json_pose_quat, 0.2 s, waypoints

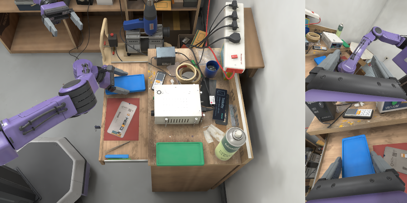R 603 -153 40, 59 -49 -64, -63 -77 0, 85. L 522 41 318, -15 -99 -7, -94 12 32, 94. Camera 247 -689 1112, 31 32 -89, 70 -71 -1
{"right": {"position": [0.603, -0.153, 0.040], "rotation": [0.142, 0.853, -0.305, 0.398], "gripper": 0.085}, "left": {"position": [0.522, 0.041, 0.318], "rotation": [0.584, 0.561, -0.470, 0.353], "gripper": 0.094}}

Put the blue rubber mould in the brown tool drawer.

{"right": {"position": [0.611, -0.158, 0.031], "rotation": [0.143, 0.853, -0.305, 0.399], "gripper": 0.075}, "left": {"position": [0.522, 0.040, 0.318]}}
